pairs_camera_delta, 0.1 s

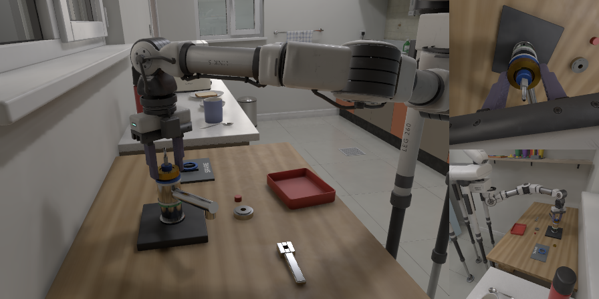R -119 39 695, 5 94 35, 78 -26 58, 48. Base. Camera 413, -5 -93 -35

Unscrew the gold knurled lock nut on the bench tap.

position x=+0 y=+0 z=+0 rotation rx=-0.6 ry=-11.6 rz=-4.4 grip=-12 | base forward=+0 left=+0 turn_left=+0.0
